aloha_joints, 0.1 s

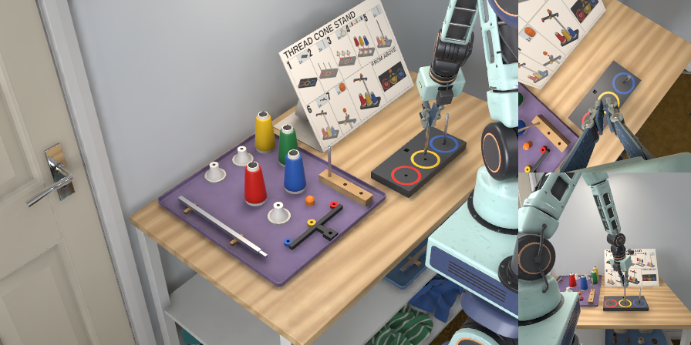R joints 36 30 -3 126 22 6 -22, 397 -295 157, 25 -20 -95, -61 -79 0, 7. Torso joints 438. Base. Camera -394 1028 1287, 56 -52 -65, -72 -69 -7
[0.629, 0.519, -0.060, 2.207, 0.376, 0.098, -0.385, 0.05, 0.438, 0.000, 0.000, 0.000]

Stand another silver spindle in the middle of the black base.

[0.638, 0.541, -0.052, 2.202, 0.381, 0.080, -0.382, 0.00, 0.438, 0.000, 0.000, 0.000]
